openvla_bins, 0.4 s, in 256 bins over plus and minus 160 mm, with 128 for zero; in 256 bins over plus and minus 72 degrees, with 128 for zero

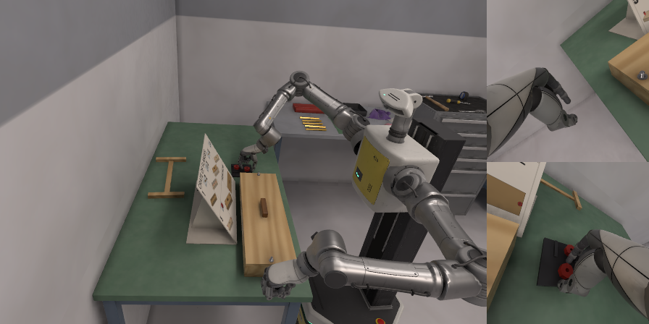R 18 32 1604, -7 86 50, -94 -22 26, 24, tips 14 22 134, 17 78 135, 7 47 80, -11 43 71. L 93 379 875, -7 86 51, 100 5 5, 14, tips 15 -29 134, 16 -72 135, 7 -47 80, -11 -43 71. Base. Camera 866, 7 -86 -51

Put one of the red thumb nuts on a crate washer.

128 128 128 128 128 128 43 129 132 128 128 126 128 128 128 128 128 128 128 128 128 128 128 128 128 34 128 128 128 128 128 128 128 128 128 128 128 128 128 128 128
